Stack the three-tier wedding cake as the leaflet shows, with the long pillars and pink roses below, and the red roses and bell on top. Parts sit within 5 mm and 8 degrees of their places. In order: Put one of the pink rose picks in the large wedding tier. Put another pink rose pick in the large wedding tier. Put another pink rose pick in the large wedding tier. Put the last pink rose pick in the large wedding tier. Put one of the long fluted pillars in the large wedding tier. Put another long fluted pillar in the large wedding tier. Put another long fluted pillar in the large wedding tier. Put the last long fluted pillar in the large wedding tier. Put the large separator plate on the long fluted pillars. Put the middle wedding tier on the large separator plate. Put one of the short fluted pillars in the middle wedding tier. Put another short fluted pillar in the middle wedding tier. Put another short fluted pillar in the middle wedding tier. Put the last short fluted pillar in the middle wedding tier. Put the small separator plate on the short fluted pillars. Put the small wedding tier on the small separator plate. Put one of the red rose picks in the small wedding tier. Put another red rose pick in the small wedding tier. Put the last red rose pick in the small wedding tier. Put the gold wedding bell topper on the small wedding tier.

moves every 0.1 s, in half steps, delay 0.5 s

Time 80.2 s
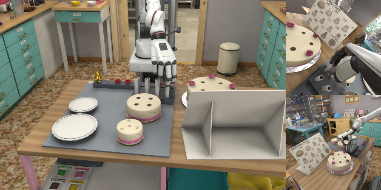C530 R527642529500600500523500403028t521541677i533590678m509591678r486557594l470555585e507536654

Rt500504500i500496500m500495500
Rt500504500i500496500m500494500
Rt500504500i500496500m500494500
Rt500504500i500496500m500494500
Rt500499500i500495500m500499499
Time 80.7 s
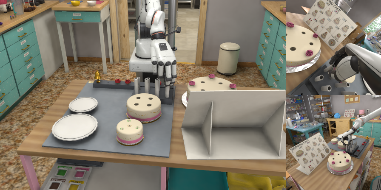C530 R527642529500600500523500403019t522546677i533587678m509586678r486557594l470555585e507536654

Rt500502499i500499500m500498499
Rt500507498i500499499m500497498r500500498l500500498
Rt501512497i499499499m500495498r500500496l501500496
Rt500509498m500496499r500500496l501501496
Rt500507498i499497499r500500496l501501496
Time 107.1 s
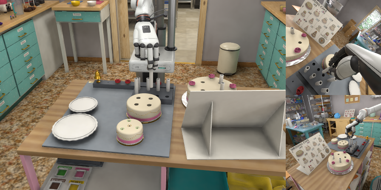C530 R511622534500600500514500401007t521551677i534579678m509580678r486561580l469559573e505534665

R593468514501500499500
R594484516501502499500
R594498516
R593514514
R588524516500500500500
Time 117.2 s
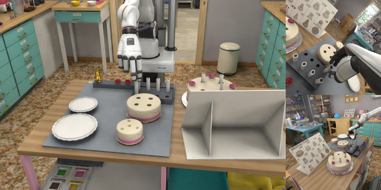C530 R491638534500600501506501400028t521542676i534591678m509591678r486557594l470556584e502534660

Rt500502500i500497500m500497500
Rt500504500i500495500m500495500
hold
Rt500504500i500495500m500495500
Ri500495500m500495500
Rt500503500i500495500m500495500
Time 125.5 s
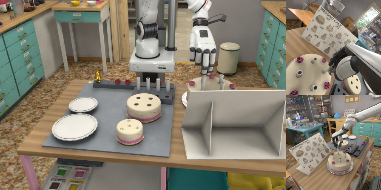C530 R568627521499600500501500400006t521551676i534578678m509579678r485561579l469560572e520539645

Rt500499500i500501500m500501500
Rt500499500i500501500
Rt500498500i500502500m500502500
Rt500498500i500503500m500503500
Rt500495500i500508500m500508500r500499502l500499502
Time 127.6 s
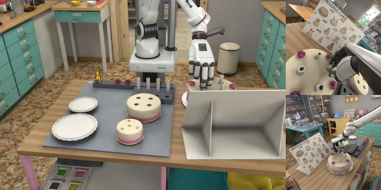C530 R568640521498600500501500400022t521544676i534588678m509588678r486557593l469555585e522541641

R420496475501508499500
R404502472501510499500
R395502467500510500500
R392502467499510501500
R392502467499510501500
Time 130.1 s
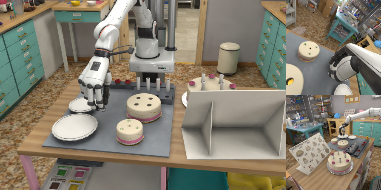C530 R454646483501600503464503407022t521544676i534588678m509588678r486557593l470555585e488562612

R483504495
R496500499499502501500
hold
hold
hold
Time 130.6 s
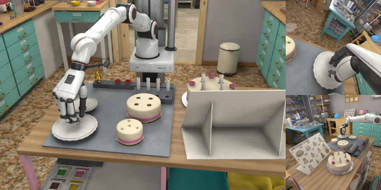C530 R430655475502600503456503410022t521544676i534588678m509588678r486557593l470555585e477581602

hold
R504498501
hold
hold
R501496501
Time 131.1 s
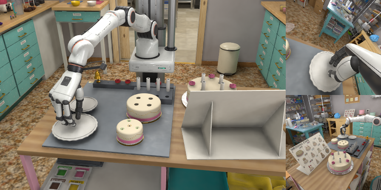C530 R428656474501600502455502411022t521544676i534588678m509588678r486557593l470555585e476583601

hold
hold
Rt500497501i500506501m500501500
Rt500475504i501532500m501518501r499500508l500500502
Rt497444499i501566489m500552496r497515540l500499521
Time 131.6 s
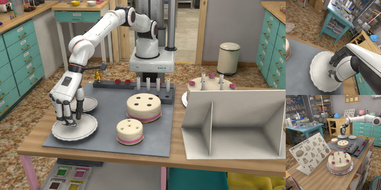C530 R428656474501600502455502411022t521544676i534588678m509588678r486557593l470555585e476583601

Rt498424485i498578476m498574484r493564563l495529557
Rt501428469i496562471m497571473r494617542l489589554
Rt501459476i495532480m497542478r495611507l482620509
Rt502480483i497514489r503566485l489588479
Rm499509493r504521489l499536475
Ri500502498m500506495r503505497l502511487
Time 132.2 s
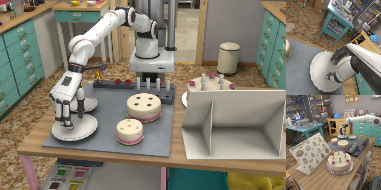C530 R428656474501600502455502411075t520519680i535621678m509609679r485558607l470554590e476583601

Rl501507491
hold
hold
hold
hold
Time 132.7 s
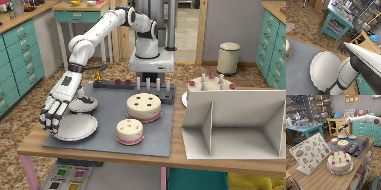C530 R428656474501600502455502411136t521448650i530684648m506681652r481684644l455673624e476583601

R501500501
R503504500
R503508500
R503510500
R503510500
R503510500
R501508501
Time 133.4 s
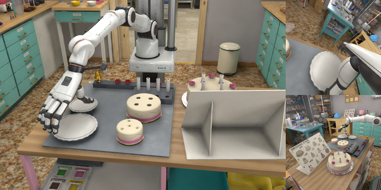C530 R428656474501600502455502411136t521448649i530684647m506685648r482686643l455680615e476583601

R503508503
R503508503
R501508501
R500510503
R500510503
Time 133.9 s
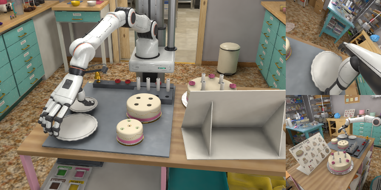C530 R429659473501600502455502411136t521448649i530684647m506685648r482686643l455680615e476585600

R500508503
R500508503
R501506501
R501502501
hold
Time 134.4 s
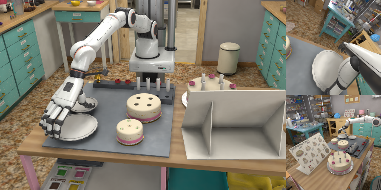C530 R429662473501600502455502411136t521448649i530684647m506685648r482686643l455680615e476585600

hold
Rt500503502i500497503m500497503r500497503l501498503
Rt500505503i500495505m500495505r500495506l502496506
Rt500505503i500495505m500495505
Rt500506504i500496505m500495505r500495505l501496505
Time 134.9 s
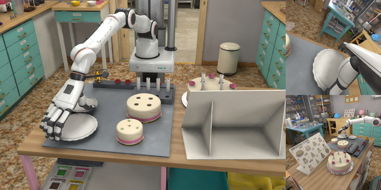C530 R429665473501600502455502411136t521448649i530684647m506685648r482686643l455680615e476585599

Rt500505505i500496505m500496505r500494505l501496505
Rt500504506i500496505m500496505r500494505
Rt500503506i500494505m500495505r500495505l501496504
Rt500505505i500494505m500495505r500496504l502495505
Ri500494505m500495505r500496504l502496504
Ri500501500m500495505r500495504l501498502
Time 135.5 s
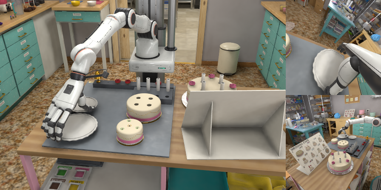C530 R429664473501600502455502411136t521453653i530679653m506679654r482680650l457675621e476585600

Rt500502501i500502498m500494505r500495504l501498502
Rt500502501m500494505r500495504l501497503
Rt500502501m500499500r500496504
Rt500503501m500501498r500496504l500497503
Rt499500500i500498501m500497501r500498501l500495504
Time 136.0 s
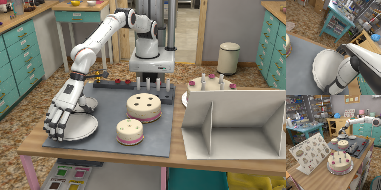C530 R429664473501600502455502411136t521461662i530672661m506672662r482672657l459669629e476585600

Rt500503502i500497502m500494503
Rt500505503i500495503m500493503
Rt500507504
Rt500508503i500496502m500494502r500499501l500499501
Rt500508503
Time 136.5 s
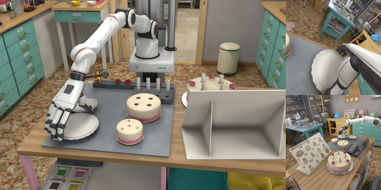C530 R429664473501600502455502411136t522464663i530674659m506668666r482665664l460665632e476585600

Ri500498501
Rt500508503i500497502m500492503r500498502l500498502
Rt499507503m500491504
Rr500498501
Rr500497501
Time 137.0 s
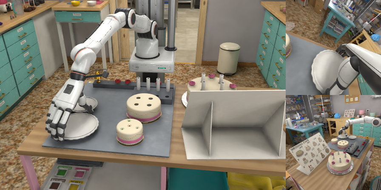C530 R429664473501600502455502411136t522465664i530668662m506667667r482664664l460660636e476585600

R499498501
hold
R500498503t497505502
hold
R501498501
R501498501
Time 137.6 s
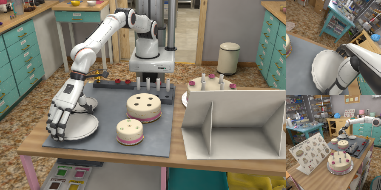C530 R429664473501600502455502411136t523467665i530668663m505668668r482663665l460658638e476585599

Rt498507502i500496503m501491503l500498501
R500500503t501508502i500498502m500493502
Rt501508503i500498502m500493502
Rt501508503i500498501m500493502l500499501
Rm500492503
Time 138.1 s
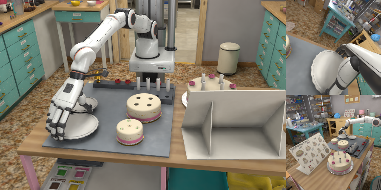C530 R429663473501600502455502411136t521468665i530666664m505665669r482661666l460658638e476586599

Ri500497501
Rt499505502i500498501
R501498501500500500500t499501500i500500501m501493502
hold
Rt500503501i500498501m500493502
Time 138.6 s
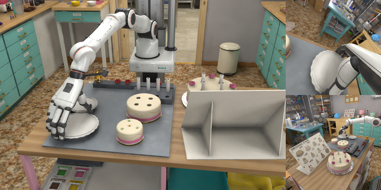C530 R429663473501600502455503411136t521471666i530664666m505664670r482660666l460656640e476586599

R500502503t501505502l500498501
Rt501506503i500497501
R501498501500500500500t500506502i500498501m500494502
Rt500506502i500498501l500500501
Rt500506502i500498501m500494502
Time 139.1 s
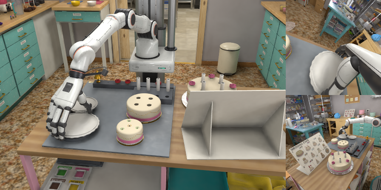C530 R429662473501600503456503411136t521472667i530664666m506661672r482660666l460655640e476586599

Ri500498502l500499501
hold
R500498503t500502501i500498501m500499501l500499501
Rt500502501i500498501m500498501l500498501
Rt500501501m500499501l500499501
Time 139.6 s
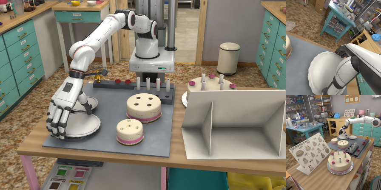C530 R429662473501600504456504410136t521479670i530660668m505655674r482660666l460653641e476587599

Rt500490499i500507496m500508495r500507495l499507495
Rt497475490i500514489m500518487r500515488l497521483
Rt500467480i500524480m500529479r500520483l496524477
Rt501476481i500518484m500519483r500519482l498517482
Rt499488488i500513488m500510490l499508491
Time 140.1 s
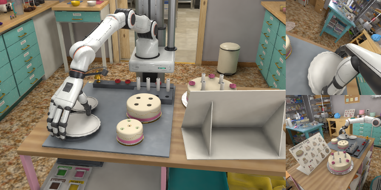C530 R429662473501600503456503410136t521483671i530658670m505652675r482660666l460651643e476586599

Rt500497494m500507493l499505493
Rl498505493
hold
hold
R505506510497500500500
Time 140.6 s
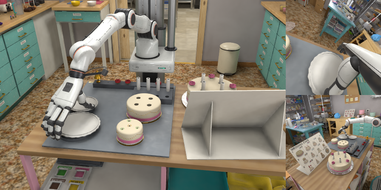C530 R429662473501600503456503410136t522449653i530681651m505679654r482683646l457674623e476586599

R509512517494500500500
R511510518496502502500
R509508517496502502500
R506510511
R503508506
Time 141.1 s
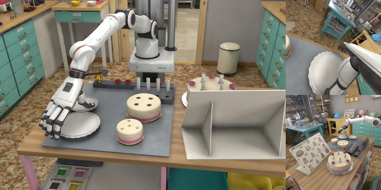C530 R429662473501600503456503410136t521448649i530684647m505685649r482686643l455680615e476586599

R501504501
hold
hold
Rt500503502i500497503m500496503r500497503l501498503
Rt500505504i500495506m500494506r500494506l502496506
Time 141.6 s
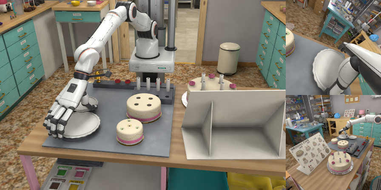C530 R431666476500600499455499411136t521448649i530684647m505685649r482686643l455680615e478578603

Rt500506504
Rt500506504i500495505m500495505r500495505l501497504
Rt500505503i500494505m500495505r500495505l502495506
Rt500504506i500495505m500495505r500495505l502495506
Rt500504507i500496505m500495505r500495505l502495506
Rt500504506i500496505m500495505r500495505l502495506
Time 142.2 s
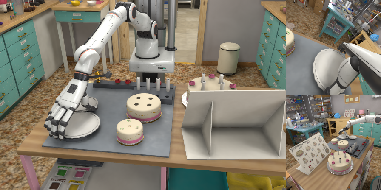C530 R431666476500600499455500411136t521451652i530681651m505681653r482682647l457677619e477578603

Rt500504503i500494505m500495505r500495504l501495505
Rt500502501i500493506m500498502r500495504l501495505
Rt500500498i500498501m500499500r500494505l500496504
Rt500502500i500498500
Rt500507502i500497500m500498499
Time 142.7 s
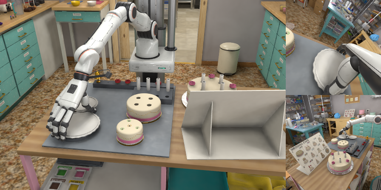C530 R431666476500600499455500411136t521459660i529674659m505673661r482675655l459670627e477578603

Rt500508504
Rt500507505i500496502m500498501r500499501l500499501
Rm500498501
Rt499505503i500494504m500495503r500498502l500498502
Rt499506503i500493504m500495503r500497502l500498502
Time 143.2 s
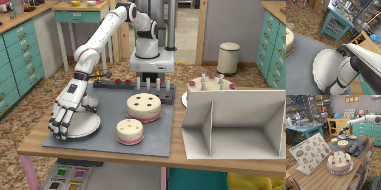C530 R431666476500600499455500411136t521460660i530670662m505671663r482666662l460663634e477578603

Rl500498502
Rt500508503
Rt500506502i499496502
Rt500502501i500499501m500499500r500499500
Rt499498500i500500499m500500499r500501500l500501499
Rt499496499i500500499m500501499r500501499l500502498
Rt499496498i500501498m500502498r500502498l500503497
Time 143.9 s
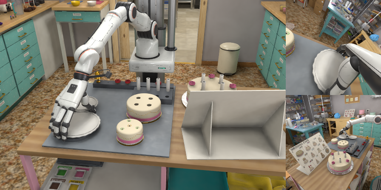C530 R431666476500600499455500411136t522465664i530669663m505669665r482664664l460659637e477578603

Rt499496498i500502498m500502498r500503497l500504497
Rt500495495i500506494m500506494r500507494l500506495
Rt500494492i500507493m500507493r500511490l498512488
Rr500511490l498509491
Rl498507493
Rt500500499
R500494503
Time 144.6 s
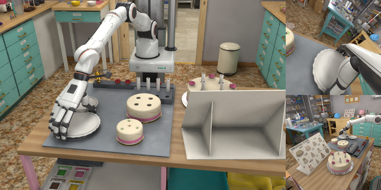C530 R431666476500600499455500411136t521460662i530671661m505671662r482667662l460663634e477578603

R500492503501500499500
R500492503
R500494503
hold
hold
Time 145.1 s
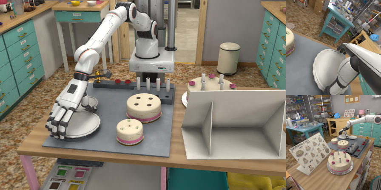C530 R431666476500600499455500411136t521454654i530678654m505678656r482680650l458674623e477578603

R501498501
hold
hold
Rt500503505i500496505m501495505r500494505l502494506
Rt500504506
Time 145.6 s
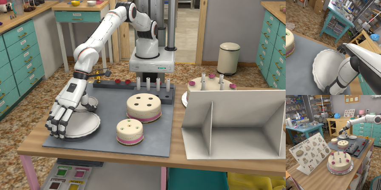C530 R431665477501600500455500411136t521454654i530678654m505678656r482680650l458673624e477578603

Ri500495505m500495505r500494505l502494506
Rt500505504i500493505m500495504r500495504l500494505
Ri500494505m500495504r500496504l500493506
Ri500495504m500495504r500496504l499494505
Rt500502501i500495504m500496504r500496504l499494504
Rt500502501i500495504m500496504r500495504l499491506
Rt500502501i500495504m500495504r500495504l500490506
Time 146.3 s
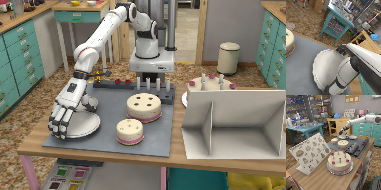C530 R431665477501600500455501411136t521458660i530674659m506673661r482673656l461664633e477578603

Rt500503501i500495504m500495504r500495504l500495503
Rt500505502i500500499m500499500r500495504l500495503
Rt500505503i500501499r500495504l500495503
Rt500505503i500502498r500494504l500496502
Rt500504503r500497501l500501500
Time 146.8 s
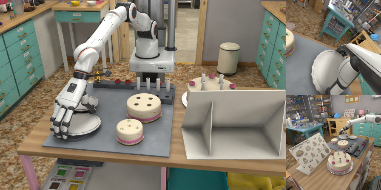C530 R431665477501600500455501411136t522464663i530665666m506666667r482666662l461647646e477578603

Rt500503500i500499500m500497501r500501499l499519488
Rt500506502i500496502m500496502r500500499l499518490
Rt499506502i500496503r500499500
Rt500506503i500496503
Rt500506502i500496502m500497501
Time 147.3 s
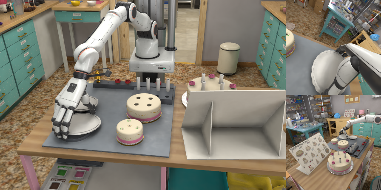C530 R431665477501600500455500411136t522470667i530664666m506665668r482658668l461637651e477578603

Rt500507502i500494502m500496502l500499501
Rt500508503i500494503
R502500504t500506502i500496502
R502496504t497500500i500499500m500499500r500503498l500502498
R500494503t504490495i500506496m500505496r500509494l501507494
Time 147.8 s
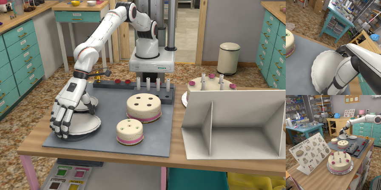C530 R431664477501600500455501411136t522474669i530662668m506662669r482658667l460655640e477578603

R500488503t500484493i499509493m500507494r500509493
R500482503t501490495i499506497m500506497r500506496l501505496
R501482501t497490495i500508494m500508494r500508494l499509493
R501488501t499490491i500511490m500512490r500508492l497514488
Rt500485487i500511488m500513487r500512488l495517483
Ri500510491r500511490
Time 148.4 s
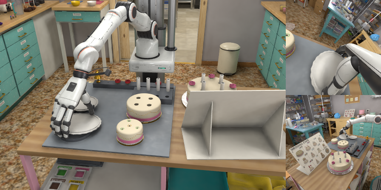C530 R431664477501600500455501411136t521476669i530661668m506662670r482661665l461654641e477578603

Ri500505495m500505495r500508493
Rl499505495
hold
Rl498505493
R500500503499500501500t500506503i500496505m500495505r500495505l500499501
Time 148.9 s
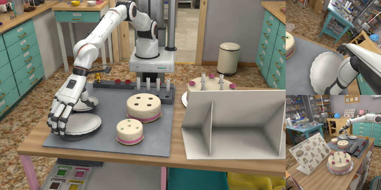C530 R431661477501600500455500411136t521455656i530677655m506678656r482675653l459668629e478577604

R500500506496500502500
R503502508493500502500t500501500i500499500m500499500l501498503
R502502510493502502500t500503502i500497501m500498501
R500502508493502502500t501500500i500499501m500499501
R500502508493500502500t500501501l500499501
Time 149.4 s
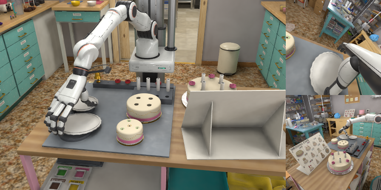C530 R431661477501600500455500411136t522450651i530681651m506682652r482683646l457675621e478577603

R502502510494500500500
R502502510494502500500
R500504508493502502500
R502506507
R500508506497500500500
